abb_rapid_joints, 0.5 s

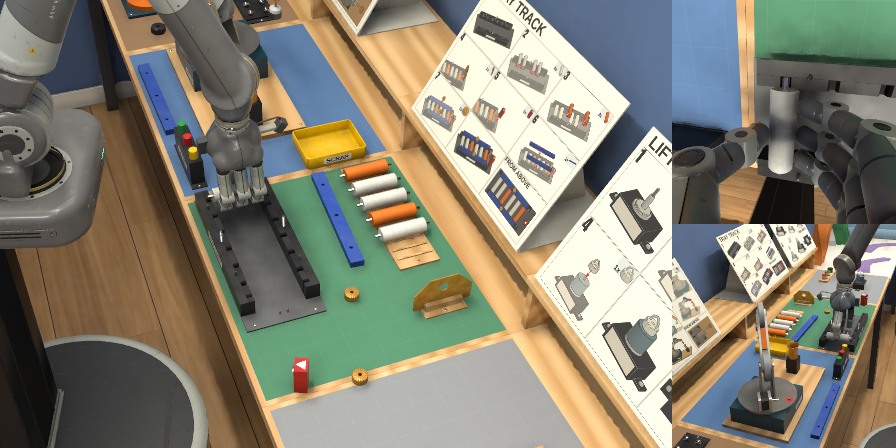R joints -7 18 6 138 13 29 60, 393 127 59, -3 17 -98, 30 -94 -17, 25, tips 0 -26 175, 30 22 178, 0 22 178, -30 22 178. Torso joints 733. Base. Camera 489 -1245 1238, 5 73 -68, 100 -6 1
MoveAbsJ [-7.4,17.8,5.9,138.3,12.8,28.9,59.6], vmax, fine, tool0;
g_MoveTo 24.8;
Set_thumb [0.0,-26.3,175.5];
Set_index [30.3,21.6,177.9];
Set_middle [0.0,21.8,178.3];
Set_ring [-30.3,21.9,177.9];
Set_torso [732.6];
Set_base [0.0,0.0,0.0];

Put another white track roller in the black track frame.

MoveAbsJ [-13.6,15.6,-1.3,135.2,5.1,20.9,69.8], vmax, fine, tool0;
g_MoveTo 26.1;
Set_thumb [0.0,-25.9,176.3];
Set_index [30.3,23.4,177.8];
Set_middle [0.0,23.7,178.2];
Set_ring [-30.3,23.9,177.8];
Set_base [-0.1,0.0,0.0];
